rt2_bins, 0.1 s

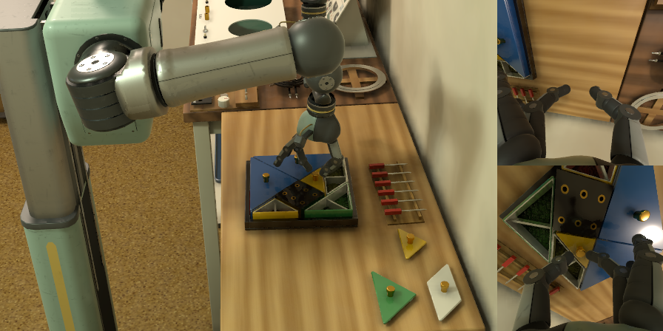R 450 46 80, -6 4 -100, -86 51 7, 18, tips 0 -19 145, 23 83 143, 0 17 146, -23 83 143. L 475 349 154, -1 -16 -99, 3 99 -16, 29, tips 0 24 145, 23 -103 129, 0 -23 146, -23 -97 134. Camera 306 -1386 1036, 0 84 -55, 100 -3 -4

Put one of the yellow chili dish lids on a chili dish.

0 132 116 137 129 127 119 176 128 127 128 128 130 127 128 130 128 128 130 126 128 128 128 128 128 128 195 128 128 128 128 128 128 128 128 128 128 128 128
